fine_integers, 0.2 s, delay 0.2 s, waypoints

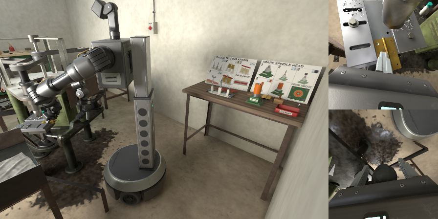R 418 -69 646, 8 12 -99, -86 51 -1, 82. L 647 53 666, 62 -17 -76, -26 -97 0, 0. Base. Camera -327 1132 1330, 5 -90 -44, -100 -6 0
41848,-6871,64620,-14949,26146,1008,8245,64744,5337,66570,28405,-3769,10392,0,0,0,0

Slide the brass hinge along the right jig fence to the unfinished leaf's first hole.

41914,-6848,64633,-14952,26152,1012,8245,66747,5902,66155,28436,-3794,10322,25,33,0,-2
